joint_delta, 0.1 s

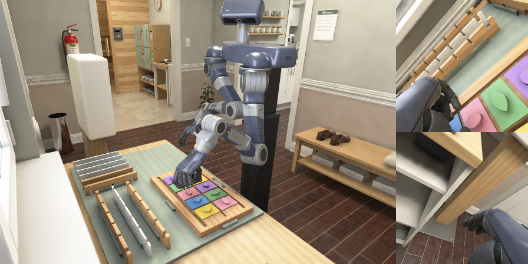R joints 84 -50 -3 122 36 -70 -94, 211 -240 786, 0 0 -100, 100 0 0, 96, tips 15 -12 123, 21 106 124, 4 106 125, -13 107 122, -28 104 102. L joints 68 20 -40 110 15 -89 -10, 427 407 928, -6 10 -99, -97 -23 4, 16, tips 17 -25 106, 17 -69 107, 6 -44 74, -10 -40 66, -21 -39 59. Torso joints 623. Base. Camera 656 1145 1448, -31 -87 -37, -94 33 1

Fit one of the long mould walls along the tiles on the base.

L487535511512518460519501t500501500i500500500m500500500r500500499l500500500 B500500500
